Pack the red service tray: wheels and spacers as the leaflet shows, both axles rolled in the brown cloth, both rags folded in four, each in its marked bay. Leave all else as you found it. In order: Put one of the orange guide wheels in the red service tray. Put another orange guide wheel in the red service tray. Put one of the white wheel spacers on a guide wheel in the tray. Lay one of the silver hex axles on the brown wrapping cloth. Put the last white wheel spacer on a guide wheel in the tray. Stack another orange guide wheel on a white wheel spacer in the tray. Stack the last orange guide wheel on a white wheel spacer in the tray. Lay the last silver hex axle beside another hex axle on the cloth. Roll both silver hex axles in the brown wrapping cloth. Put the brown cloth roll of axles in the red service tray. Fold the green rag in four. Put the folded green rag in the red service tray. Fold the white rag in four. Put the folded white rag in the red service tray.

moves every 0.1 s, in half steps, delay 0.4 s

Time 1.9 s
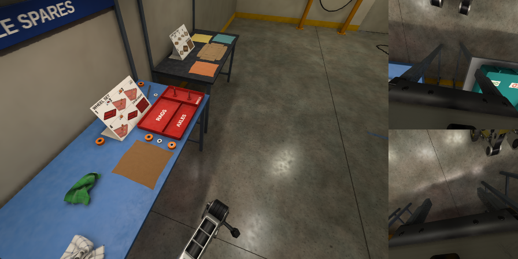C547 R521719303500600500457500410110e482670243 L413717190500600500457500410110e425674120

hold
B500500497
B501500489
B503500478
B504500468
R501500502 L500500503 B505500458
R503500500 B506500448
L501500502 B508499440
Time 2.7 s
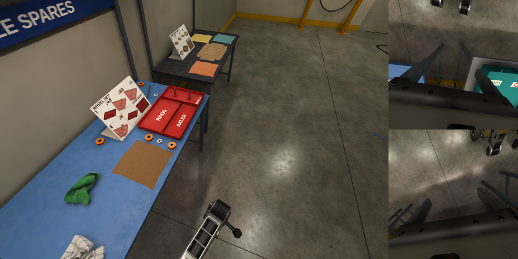C547 R524719303500600500455500411110e483670243 L413717192500600500455500411110e424674121

B508499434
B509499429
R502500499 B509500425
L501500502 B509500423
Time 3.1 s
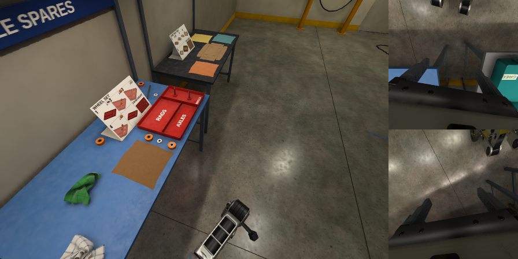C547 R541719303500600500443500418110e491670249 L416716208500600500443500418110e418674134

R502500499 B509499422
B510499422
B510499424
B509500429
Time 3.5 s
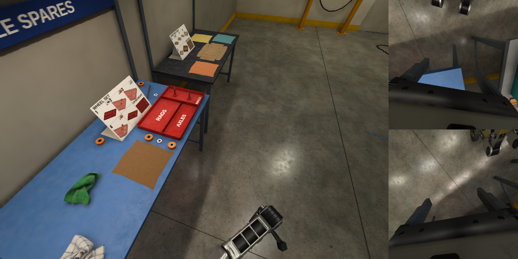C547 R569719297500600500426500433110e508670255 L426717232500600500426500433110e412673159

B508500434
L499500498 B507500440
R498500501 B506499448
B505499457
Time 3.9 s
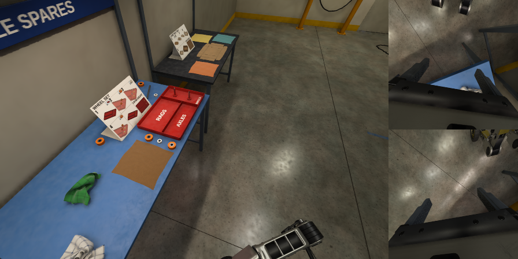C547 R596719284500600500412500452110e527670258 L442717255500600500412500452110e411673188

B504500467
R498500501 B503500477
L497500500 B501500488
R498500501 L497500500 B502500497
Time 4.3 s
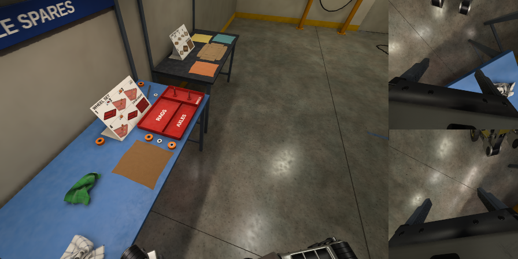C547 R613719271500600500405500468110e542670257 L457717269500600500405500468110e415674209

B509500500
B519500500
B529500500
B538500500
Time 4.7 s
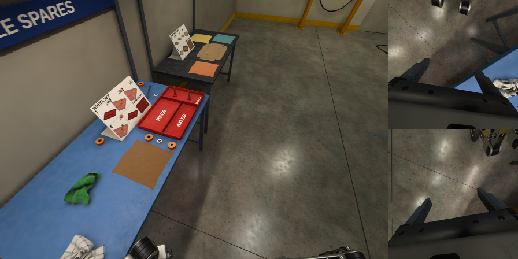C547 R619719266500600500404500473110e547670256 L462717273500600500404500474110e417674217

B546500500
B553500500
B559500499
B564500499
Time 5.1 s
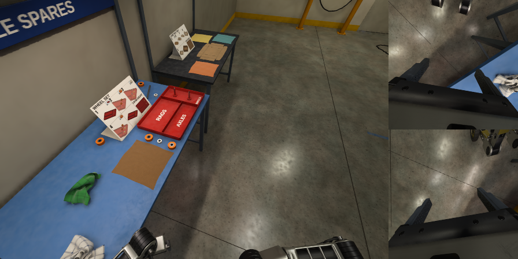C547 R616719275500600500404500473110e545670263 L459716282500600500404500473110e415674224

B566500500
B567500500
B567500499
B566500499
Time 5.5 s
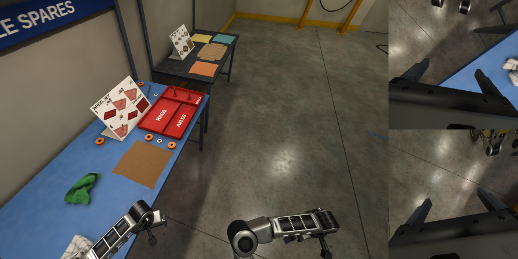C547 R610719298500600500404500473110e539670285 L453716305500600500404500474110e409674246

B563500500
R500500500 B559500500
B553500500
B546500500
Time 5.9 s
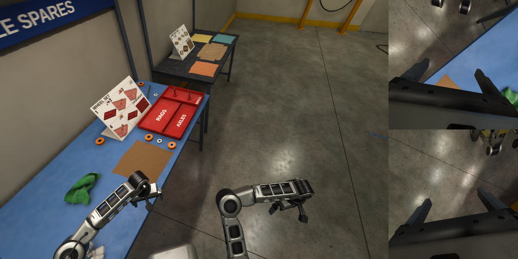C547 R602719327500600500404500474110e531670313 L445717334500600500404500474110e401674275

B538500500
B529500500
B519500500
B510500500
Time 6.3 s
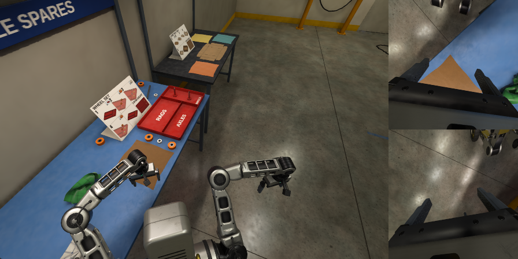C547 R595719351500600500404500474110e525670338 L439717358500600500404500474110e394674300

hold
hold
hold
hold
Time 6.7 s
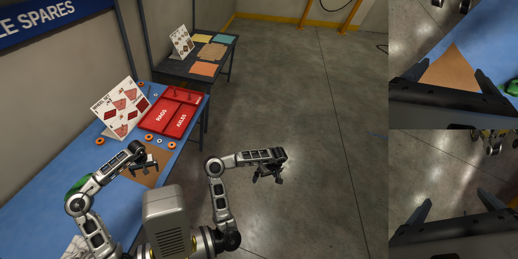C547 R592719362500600500404500474110e521670351 L436717369500600500404500474110e391674313

hold
B503500496
B512500487
B524499474
R501502502 L501502504 B535499460
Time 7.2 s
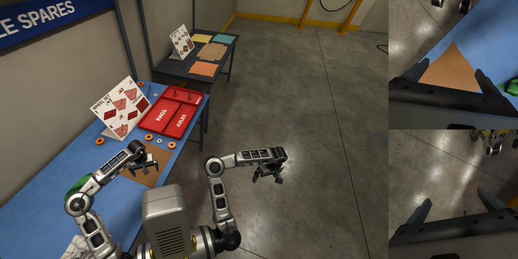C547 R592719362500600500404500474110e521670352 L436717369500600500404500474110e391674314

L502502503 B545498449
B553497440
B559496433
B562496428
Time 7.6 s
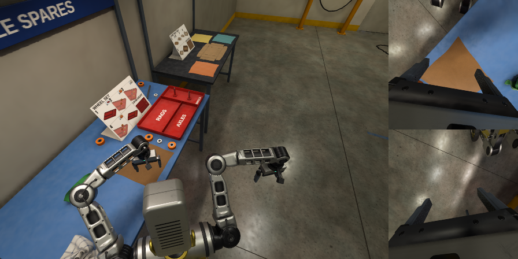C547 R595719362500600500402500479110e523670355 L440716378500600500402500479110e391674322

R502500499 L503500500 B564496426
B564496426
B562496429
B557496435
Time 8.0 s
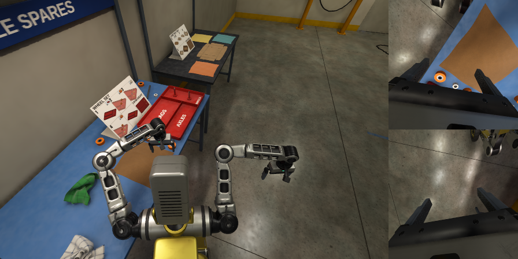C547 R607719363500600500400500498110e534670369 L457717409500600500400500498110e398674360

B550497442
B541498452
R500500500 B531499463
L496498498 B521499476
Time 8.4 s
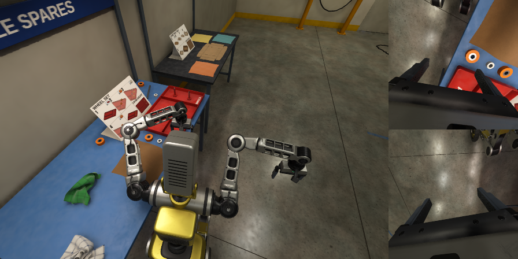C547 R621719361500600500402500520110e551670383 L485717439500600500402500520110e417674405

B510500489
R498498501 L497498500
hold
hold
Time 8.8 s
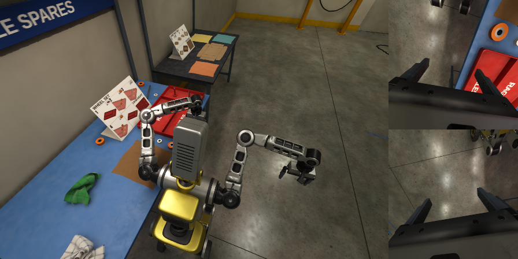C547 R629719359500600500406500533110e564670391 L504717454500600500406500533110e435674432

hold
hold
L483502511502492499469
L463504524503482498500
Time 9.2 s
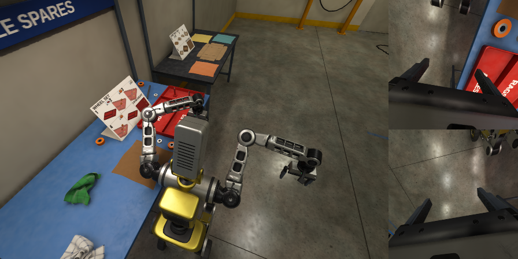C547 R629719359500600500406500534110e565670392 L505716455500600500406500534110e437674436

L441506535508474497500
L427506543509468495500
L423508547509466495500e433508488
L424508549508466497500e437510488
L424506549508466497500e440514488
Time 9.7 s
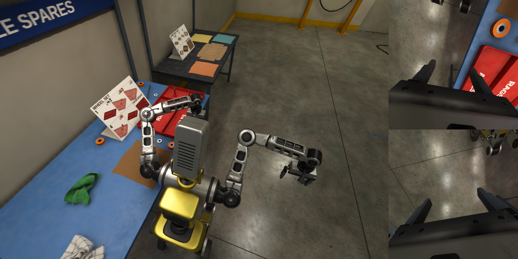C547 R629719359500600500406500534110e565670392 L502717457501600501404500528079e433674436

L423508547509466495500e443514486
L423508547509464495500
L423506547509464495500
L423508544508466497500
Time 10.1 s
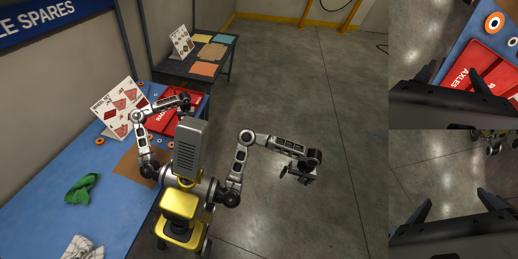C547 R629719359500600500406500534110e565670392 L485718467503600509400502503079e419676434

L424508536508466497500
L426506525508466497500
L429506512508466497500e455514474
L432506500506464495500
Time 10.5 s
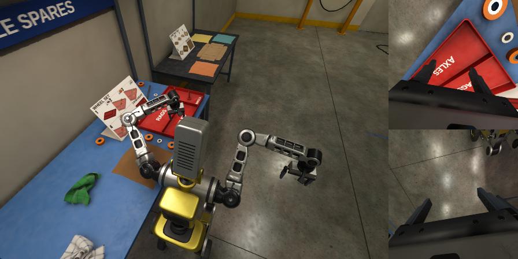C547 R629719359500600500406500534110e565670392 L468720478503599516403507477079e407680431

L433506491506464495500
L432506487505464496500
L433506486505464496500
L433506486505466496500
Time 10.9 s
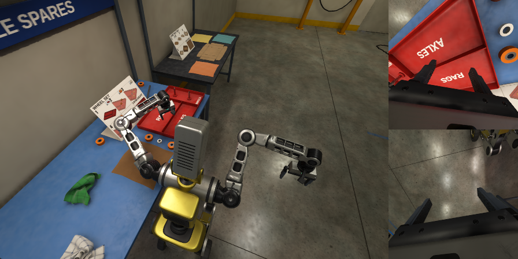C547 R629719359500600500406500534110e565670392 L452722483501598522412512453079e397685426

L432506487505466496500
L432506487505464496500
L433504486506464495500
L433504486506466495500
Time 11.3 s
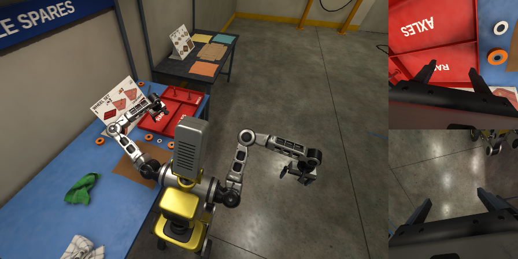C547 R629719359500600500406500534110e565670392 L437723481498596526429517432079e387691420

L433506486505466496500
L431506485504464495500
L431506485504464495500
L434506483505464496500
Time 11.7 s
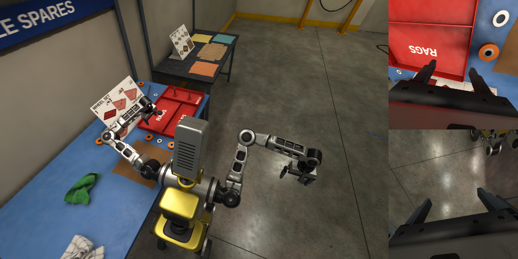C547 R629719359500600500406500534110e565670392 L422724478494595529450523416079e379699413

L437504480505464496500
L442502474505466496500
L448502469505468494500
Re498500501 L465502474504476495500e490522477
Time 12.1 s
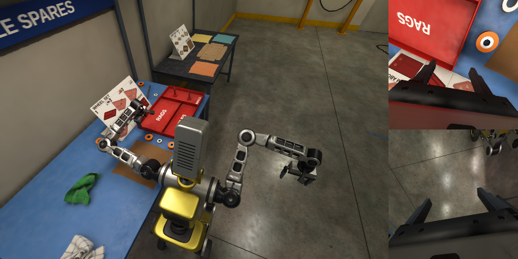C547 R629719359500600500406500534110e565670392 L407725475490595531475528407079e373708408

L479500483502484499500e494504482
Re500496500 L486500485500488500500e494498482
L485500487500490497500e493500485
Re499500498 L486502485500490497500e495502484
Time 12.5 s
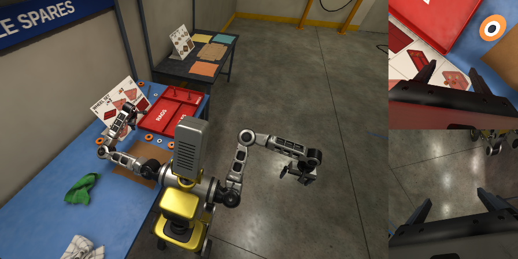C547 R629719359500600500406500534110e565670392 L394726469486594531502532405079e371717402

L487498487503490498500e493502485
Re499500498 L480500480503484498500e493500478
L467500467504474495500e488502461
L457500457504468492500e488502451
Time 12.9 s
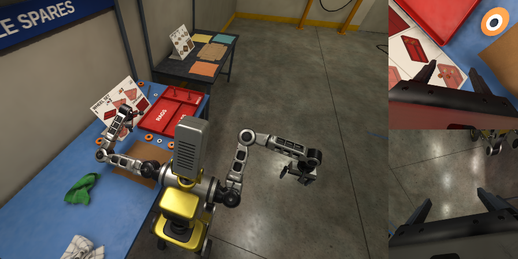C547 R629719359500600500406500534110e565670392 L390726465484594531512533406079e369718399

L455498454504466492500e488504449
L455500454504466492500e492502450
L456502456504466492500e493500445
L455500454504464492500e494490439
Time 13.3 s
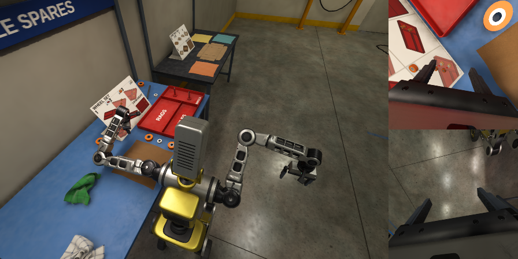C547 R629719359500600500406500534110e565670392 L385726460483594531525535410079e368718393

L455500454504464492500e496484435
Re502500499 L455500454505466494500e502482433
L455500454505466494500e506476432
L457500457504466492500e508474435
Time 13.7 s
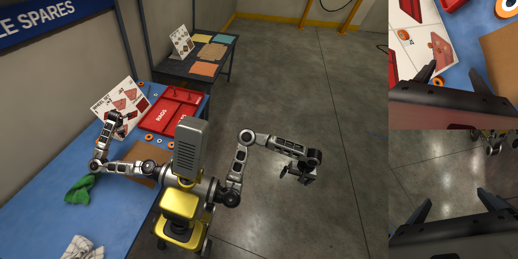C547 R629719359500600500406500534110e565670391 L375726451481594529550535421079e366719381

L458502462505466491500e511472446
L458504472507466490500e512476453
L462506484509468488500e510480464
L465508494510468487500e507486477
